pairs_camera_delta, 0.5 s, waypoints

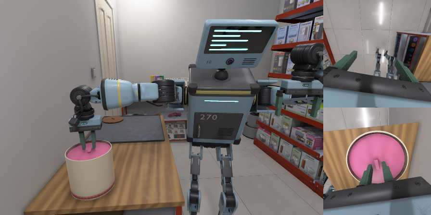R -292 154 706, 0 96 27, -98 6 -20, 27. L 494 21 646, 1 97 26, -99 -3 13, 110. Base. Camera 516, -1 -97 -26

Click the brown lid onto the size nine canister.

R: position x=-16 y=-49 z=+71 rotation rx=+0.0 ry=-3.5 rz=-1.0 | L: position x=+0 y=+0 z=+0
